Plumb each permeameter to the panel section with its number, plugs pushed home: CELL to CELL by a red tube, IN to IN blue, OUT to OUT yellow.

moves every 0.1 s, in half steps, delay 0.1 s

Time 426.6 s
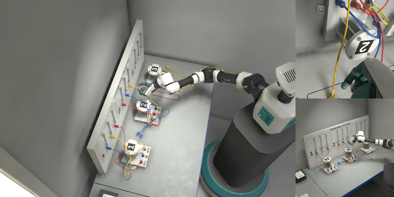C558 R481890515416527548485573433005t516532623i516560624m506544573r490540565l479539559e596876530

R523452493t499494502i498507502m500500501r500500501l500500501
R517464494t499493502
R511480495r500500502
R505490497
Rt500499500
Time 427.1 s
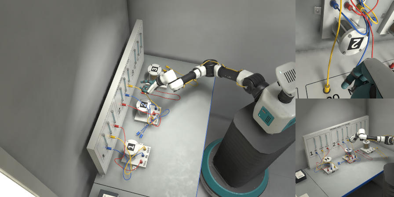C558 R485882514416527548485573433012t515528624i515565626m507544574r490540566l478539559e597868537

Ri500501500
hold
B502503500
B506510500
B513521500
R502496490502498499500 B520532500
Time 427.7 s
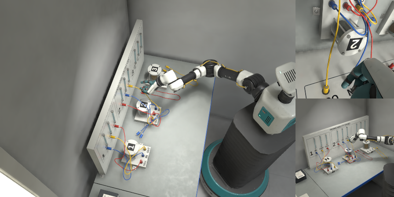C558 R485883512416527548485572433012t515527624i515566626m507544574r490540566l478539559e597867536

R501496488 B527543500
B531550499
B534555499
B535557500
B535557500
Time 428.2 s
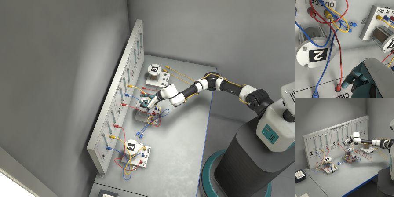C558 R485882483416527547486573433012t515527624i515566626m507544574r490540566l478539559e597867510

B534554500
B531549499
B526541500
B519532500
B513521500
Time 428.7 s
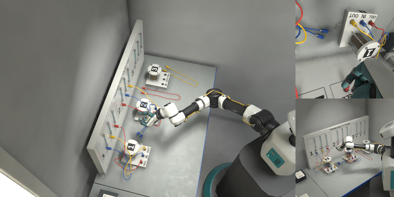C558 R484882454416527547486573433012t515527624i515566626m507544574r490540566l478539559e597867480

hold
hold
hold
hold
hold
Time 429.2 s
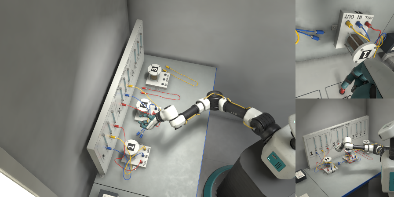C558 R484883452416527547486573433012t515527624i515566626m507544574r490540566l478539559e597866474

hold
hold
hold
hold
hold
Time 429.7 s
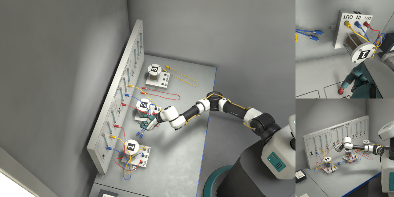C558 R484882450416527547486573433012t515527624i515566626m507544574r490540566l478539559e596867473

hold
R503490501494506501500
R503482505487514500500
R501474511475524499500
R500470513465532497500
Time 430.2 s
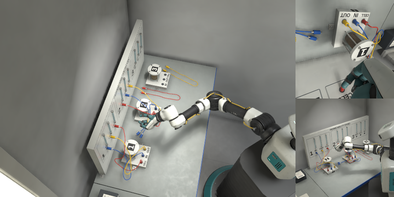C558 R484881451419530550482569430012t515527624i515566626m507544574r490540566l478539559e596866474

R501472515459540498500
R501476515456544497500
R502482514454546498500
R502488513454546498500
R503496510454546498500
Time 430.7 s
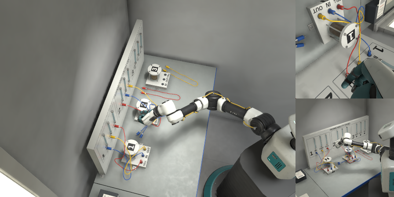C558 R485877455439551560458543420012t515527624i515566626m507544574r490540566l478539559e593863472

R502500508454544498500
R503506505457544498500
R503510505457546498500
R504516503457546498500
R501520502457546498500
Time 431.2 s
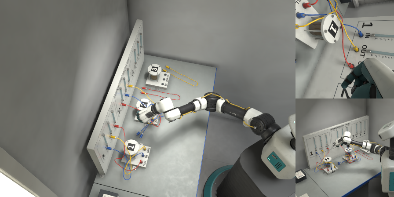C558 R485880457463574555430516431012t515527624i515566626m507544574r490540566l478539559e591864470

R502526499457546498500
R501532497455546499500
R501538497455546499500
R501544497457548498500
R500548496459548498500
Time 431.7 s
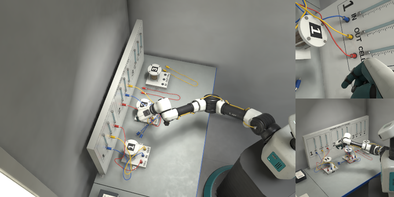C558 R486889456482592535408497460012t515527624i515566626m507544574r490540566l478539559e591866469

R497552495457548498500
R497558493457548498500
R497564493457548498500
R497570493460548499500
R497574495460548499500
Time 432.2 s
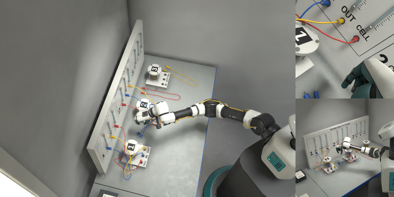C558 R485904454492600506400492501012t515527624i515566626m507544574r490540566l478539559e591872465

R498580492462546499500
R498580492463544498500
R499566494472536498500
R498546496482526500500
R499522498492512502500
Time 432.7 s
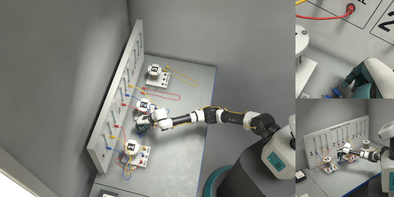C558 R484922452492598480407499537012t515527624i515566626m507544574r490540566l478539559e592880458

R502506499496504502500
R504496500
hold
hold
R503506496
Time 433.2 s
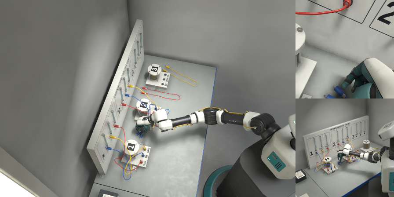C558 R484924452490597478408500540012t515527624i515566626m507544574r490540566l478539559e593882457

R503522492
R503540488
R503550488
R503550492
R503542496
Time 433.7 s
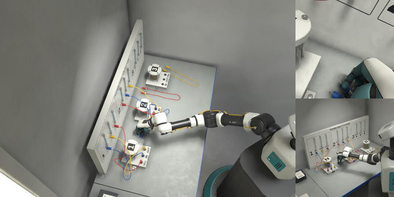C558 R484933450490597478408500540012t515527624i515566626m507544574r490540566l478539559e593885453

R502526499
R502516499500500500500
hold
hold
hold
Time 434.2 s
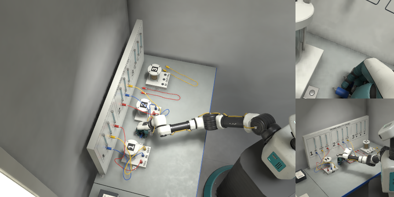C558 R483938450490597478408500540013t515527624i515566626m507544574r490540566l478539559e592886449

Rt500505500i501494500
hold
hold
Rt499505500i500494500
Rt499505500i500495500
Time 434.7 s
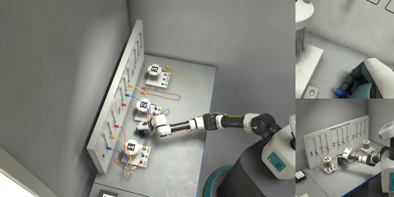C558 R483938450490597478408500540008t516529625i516560626m507544574r490540566l478539559e592886449

Rt499506500i500494500
Rt500503499i501497499
Rt500513496i502487495m500500499r500500498l500500499
Rt502523491i504478490m500500497r500500497l501500497
R504502498t503530487i505473486
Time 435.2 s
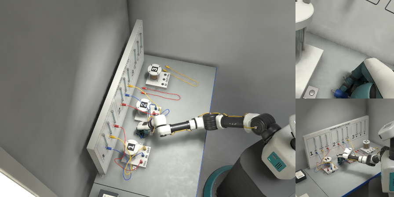C558 R483938450490597478408500540004t516531625i516556625m507544574r490540565l478539559e592886449

Ri505474487m500500497r500500497
Rt503528488i504473486m500500497r500500497l501501498
Rm500500497l501500498
Rm500500497r500500497l500500498
Rm500500497l500500498
hold
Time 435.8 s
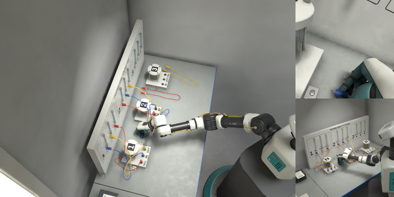C558 R483938449490597478408500540002t515533624i516556625m507544568r490540560l479539554e592886449

Rm500500497r500501497l500501498
hold
R504496498
R505488497m500501498r500501499l500501499
R507474492
R511456486t503521493i503480491m500501498l500501499
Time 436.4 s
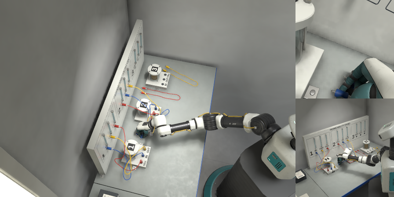C558 R483938449491597478408500540002t515533624i516556625m507544564r490541557l479541552e592886449

R516446477t502513496i502487495r499501499
R518448469
R521456461t504513496i497486494r499501499
R522462454i500486495
R524466448
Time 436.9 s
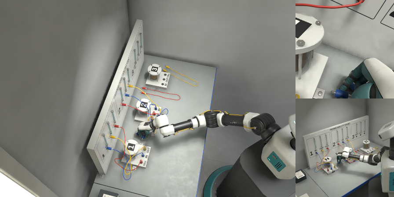C558 R486928444490597478408500540003t514532624i516556626m507545562r490542556l478542551e595886454

R523466447
R524468448
R523466447
R524468448
R523466447
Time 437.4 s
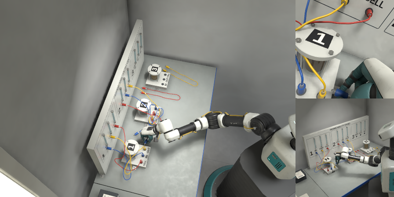C558 R491921432490597478408500540003t516532624i516557626m507545562r489542556l478542551e597889452

R524468448
R523466447
R523466447
R523466447
R523468447
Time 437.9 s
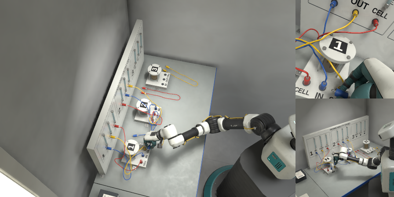C558 R496914419490597478408500540003t516532624i516557626m507545562r489542556l478542551e597892446

R523468447
R521468448
R523468447
R524468448
R524468448
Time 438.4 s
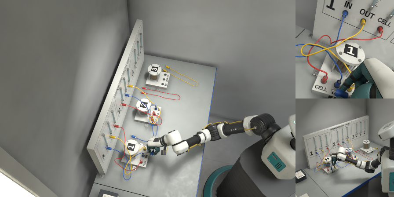C558 R501907407490597478408500540003t516532624i516557626m507545562r489542556l478542551e596896435

R522468449
R521468448
R520472455
R517480465
R510486480
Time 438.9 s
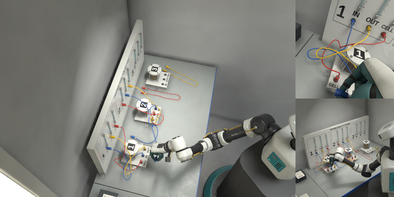C558 R506900395490597478408500540003t516532624i516557626m507545562r489542556l478542551e596898421

hold
hold
hold
hold
R505490493498498501500
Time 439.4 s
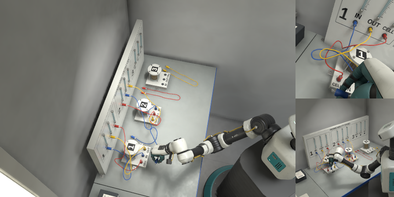C558 R507899392490597478408500540003t516532624i516557626m507545562r489542556l478542551e596899417

R508484485496494500500
R513474472490490503500t502513497r500501500
R516466464488488503500
R517460456485486505500
R516458455484484503500
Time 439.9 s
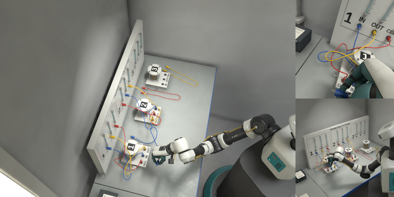C558 R509895388491596472406501535004t516532624i516557626m507545562r490543556l478542551e596898416

R518458454484484503500
R519458456484484503500
R518460454484484503500
R518458454485484505500
R518458454485484505500
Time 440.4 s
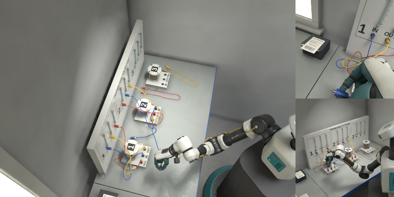C558 R512886377492591459402502522004t515532625i516557626m507545562r490543556l478542551e594897414

R517458456485484505500
R515456457484484503500
R513454458484482503500
R513452458482482504500
R514454460482484504500
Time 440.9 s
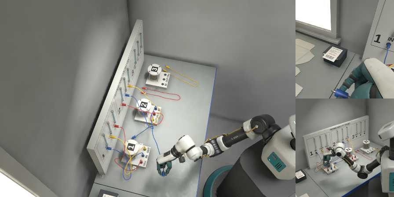C558 R516876366496585447400500509004t515532625i516557626m507545562r490543556l478542551e592896410

R516452459482484504500
R515454457484484503500
R513456458485484505500
R512458461485484505500
R511464468488486503500
